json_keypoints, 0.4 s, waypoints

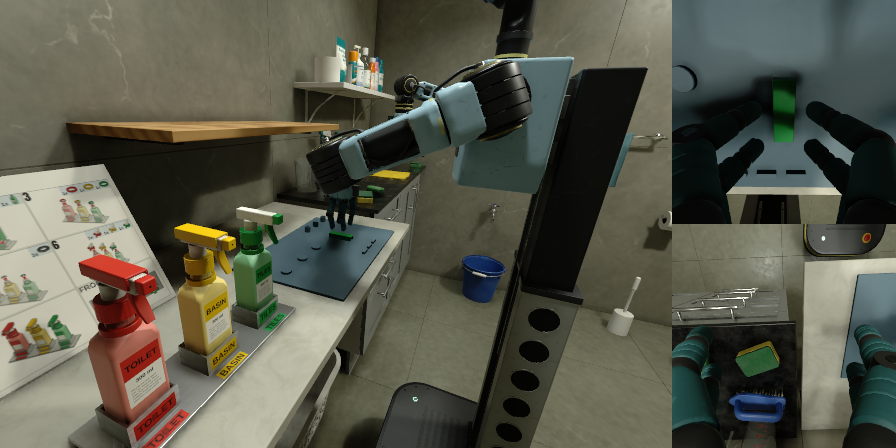R 348 -348 254, 0 0 -100, 0 100 0, 112, tips 19 -66 131, 19 66 131, -19 66 131, -19 -66 131. L 428 -27 60, 0 0 -100, 3 -100 0, 35, tips 19 25 131, 19 -26 131, -19 -26 131, -19 26 130. Base. Camera 70 795 376, 39 -86 -34, -90 -43 4
{"right": {"points": [348.2, -348.3, 374.4, 348.0, -413.9, 254.3, 347.9, -282.2, 254.5], "thumb": [18.6, -65.8, 131.2], "index": [18.6, 65.7, 131.2], "middle": [-18.6, 65.7, 131.2], "ring": [-18.6, -65.7, 131.2]}, "left": {"points": [427.7, -27.4, 179.6, 428.8, -54.6, 59.5, 427.0, 0.5, 59.6], "thumb": [19.0, 25.4, 130.8], "index": [18.6, -25.9, 131.0], "middle": [-18.6, -25.9, 130.8], "ring": [-18.6, 26.3, 130.4]}, "base": [0.0, 0.0, 0.000]}

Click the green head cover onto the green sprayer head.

{"right": {"points": [348.2, -348.0, 374.4, 348.0, -413.8, 254.4, 348.0, -282.1, 254.4]}, "left": {"points": [427.2, -27.1, 151.0, 428.4, -54.3, 30.9, 426.5, 1.0, 31.1], "thumb": [19.0, 25.6, 130.9], "index": [18.6, -26.0, 130.9], "middle": [-18.6, -25.9, 130.7], "ring": [-18.6, 26.4, 130.4]}}
